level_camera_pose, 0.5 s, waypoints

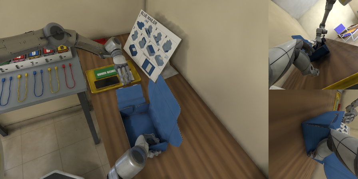R 94 770 350, 77 61 17, -38 24 89, 5, tips 15 31 136, 25 54 133, 6 51 125, -12 45 118. L -66 707 708, 21 82 -54, -30 58 76, 68, tips 12 -10 134, 24 -97 136, 6 -91 135, -11 -90 131. Base. Camera 795, 0 74 68, 100 1 0
R523692338577561517462524589005t500500500i500500500m500500500r500500500 L483677427521582446470558576068t500500500i500500500m500500500r500500500 B500500500

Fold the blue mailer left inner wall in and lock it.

R524695337580557518463523590000t504521495i498494498m499494495r503495496 L488682414521581446470558576061t500497500i500505500m500502500r500501500
